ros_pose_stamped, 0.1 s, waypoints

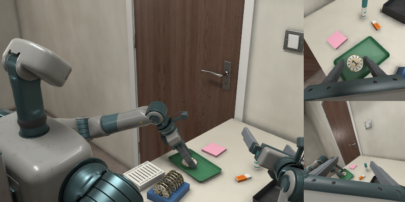R 589 -336 287, 74 66 -14, 56 -72 -41, 128. L 687 7 20, 40 -33 -85, -64 -77 0, 82. Camera -277 -691 830, 66 62 -42, 68 -74 -2
right_pose: {position: {x: 0.5892, y: -0.3362, z: 0.2874}, orientation: {x: -0.747, y: -0.115, z: -0.549, w: 0.357}}
right_gripper: {position: 0.1280}
left_pose: {position: {x: 0.6871, y: 0.0070, z: 0.0205}, orientation: {x: 0.905, y: -0.329, z: 0.253, w: 0.092}}
left_gripper: {position: 0.0819}

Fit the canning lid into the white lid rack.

right_pose: {position: {x: 0.5895, y: -0.3356, z: 0.2874}, orientation: {x: -0.747, y: -0.115, z: -0.550, w: 0.356}}
left_pose: {position: {x: 0.6870, y: 0.0075, z: 0.0185}, orientation: {x: 0.905, y: -0.329, z: 0.255, w: 0.093}}
left_gripper: {position: 0.0619}
